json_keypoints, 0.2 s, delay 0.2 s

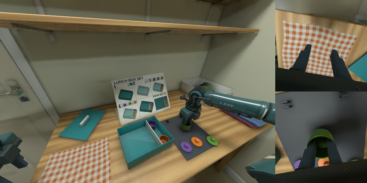R 413 -402 59, 1 1 -100, 16 -99 0, 23. L 323 300 148, 1 0 -100, 100 5 1, 42. Base. Camera 117 -24 500, 84 -22 -50, -26 -97 0
{"right": {"points": [412.1, -402.9, 178.6, 409.4, -380.8, 58.7, 416.4, -423.5, 58.5]}, "left": {"points": [321.6, 299.8, 268.3, 353.8, 301.4, 148.6, 291.5, 298.2, 148.0]}, "base": [0.0, 0.0, 0.000]}

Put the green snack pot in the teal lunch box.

{"right": {"points": [414.2, -348.4, 237.8, 411.2, -325.0, 117.9, 418.7, -370.4, 117.7]}, "left": {"points": [321.4, 300.0, 268.2, 353.7, 301.5, 148.5, 291.4, 298.3, 148.0]}}
